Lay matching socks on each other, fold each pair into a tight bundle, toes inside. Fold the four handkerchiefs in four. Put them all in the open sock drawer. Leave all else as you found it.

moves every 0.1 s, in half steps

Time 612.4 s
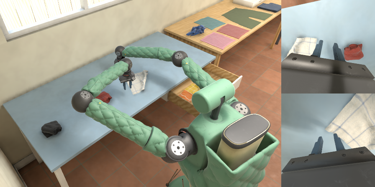C541 R454785653500600500599500483036e569714599 L472770583501600500408500461035e426694466

R506506508501472502500 L532540543501494502500
R507506505500472500500 L531538542500494500503
R505506503500470500500 L530538540500494500500
R504506505500468500500 L526536536500494500500e515522557
R505506506500468500500 L520532528501494502500e513518548
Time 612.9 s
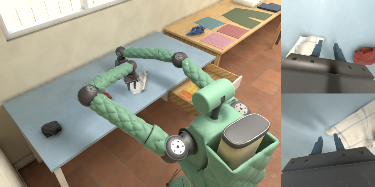C541 R455788655500600500600500507036e570717600 L478780593500600500410500456038e430697480

R505506503500468500500 L518530522501494502500e511520542
R505510503501470502500 L516536523e508528542
R503516503501472502500 L517544525e509534547
R504516505500478500500 L512538518e507532538
R504512502500482500500 L508522509e504524525
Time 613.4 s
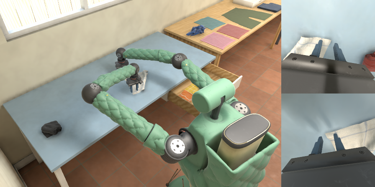C541 R455792657500600500594500535036e569720601 L483791599500600500412500453038e432701488

Le501518514
hold
hold
R504498499
hold
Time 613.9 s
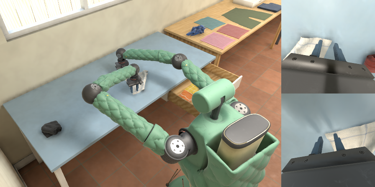C541 R455792657500600500592501539036e569720601 L483792600500600500411500453038e432701489

hold
R504496499 L502498499
R507496499 L502498499
hold
hold
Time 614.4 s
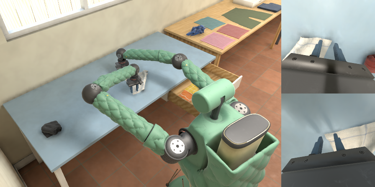C541 R455793657500600500592500539036e570720601 L483792600500600500411500453038e432702489

hold
R503510497 L502510499
R503522497 L502522499
R504530499 L502530499
R503528500 L503528500e501520517
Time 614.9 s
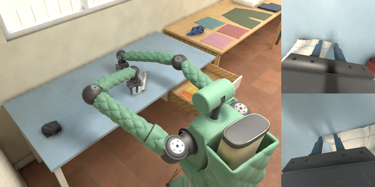C541 R455798657500600500592500539036e570722601 L482798600500600500411500454038e432704489

R504516499 L503516500
hold
hold
hold
hold
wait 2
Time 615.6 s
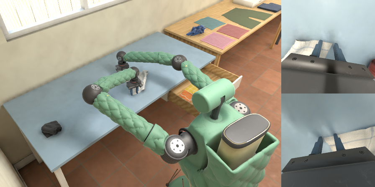C541 R455799657500600500592500539036e570724602 L482799600500600500411500454038e432704490

R503494497
hold
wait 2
R504498499
R504502499 L503500500
R504504499 L503504500
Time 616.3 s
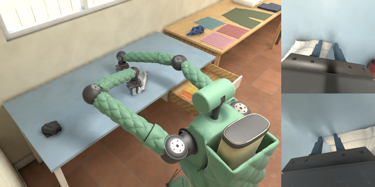C541 R455800657500600500592501539036e570724602 L482799600500600500411500454038e432704490

R504504499 L503504497
R503506497 L502504499
L502506499
hold
L502504499
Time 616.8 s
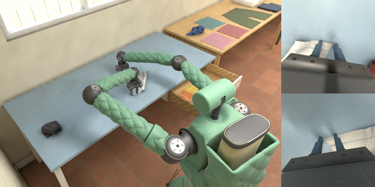C541 R455800657500600500592500539036e569724601 L483800600500600501411500454038e432705490

R503504497500500500496 L502504499500500500494
hold
hold
R502504499 L502504499498500501500
R502504499500498503494 L502504499498500501494
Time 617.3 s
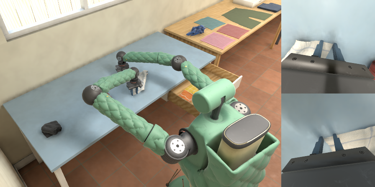C541 R455800657500600500592500538032e569724601 L483800600500600501411501454032e432705490

R503504497
hold
hold
R503504497500500500495 L502502499498500501495
hold
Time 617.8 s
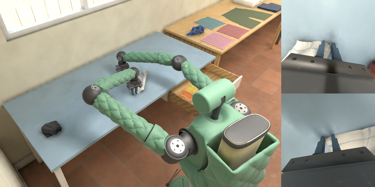C541 R455800657500600500592500539021e569724601 L483800600500600501411501454021e432705490

L502504499
hold
R502504496498500501495 L502504499500500500495
hold
hold
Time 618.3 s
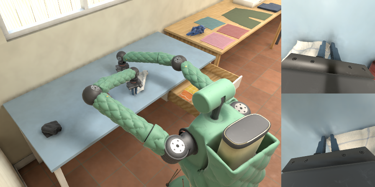C541 R455800657500600500592500539016e569724601 L483800600501600501411501454016e432705490

hold
R502504496501500502494 L502504499498500501495
hold
hold
R503504497498500501500
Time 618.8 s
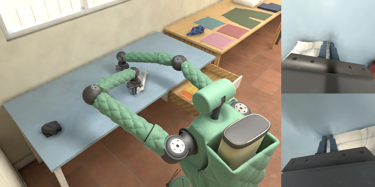C541 R455800657500600500592500539011e569724601 L483800600500600500411501454011e432705490

R503504497498500501494 L502504499498500501494
R503504497498500501494 L502504499498500501494
hold
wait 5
L502502499500500500500
L502504499
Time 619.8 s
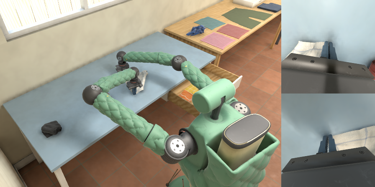C541 R455800657500600500592500539007e569724602 L483800600500600500411500454002e432705490

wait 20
R502506499
hold
R502504496
hold
hold
R503506497
hold
R503504497
hold
hold
hold
hold
hold
hold
R503506497
hold
hold
R502504496
hold
hold
R503506497
hold
hold
hold
R503504497
hold
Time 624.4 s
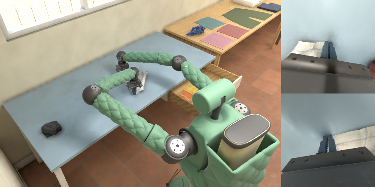C541 R455800657500600500592500539007e569724602 L483800600500600500411500454002e432705490

R503502497 L502500499
R503500497
R503496497 L502496499
R503494497 L503492497
hold
hold
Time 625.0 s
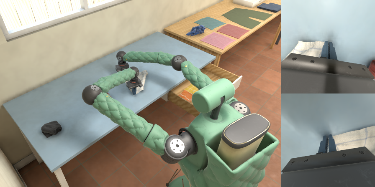C541 R455799657500600499592501539006e569724602 L482799600500600500411500454002e432705490

R503494497
hold
hold
hold
R507490499 L504490502
R510480500500498500500 L507482502500502500500
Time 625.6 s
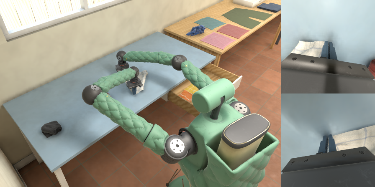C541 R455798657500600500592501539006e570723602 L483798600500600500411500454002e432705490

R513470503 L510470502500504500500
R515464503500496500500 L511464504
R515462503 L509462505501504502500
R515462503500496500500 L509462505500504503500e510492512
R511470501 L508470504498504501500e510496515
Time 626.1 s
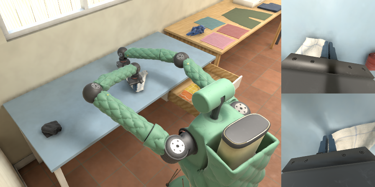C541 R458790658500600500591500542006e573719603 L485790601499600500410499457002e433701490

R510476502 L508478504e507502515
R506486501 L504486502500502500500
R504494499
hold
R504498499503498500500
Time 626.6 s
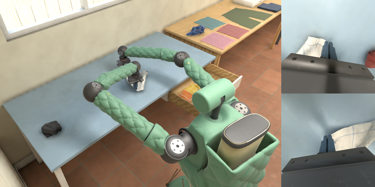C541 R459788658500600500591500542002e574717603 L485788602500600500409500458002e434700490

hold
R504496499500500500500
hold
hold
R510486502500502500500 L504488502500502500500
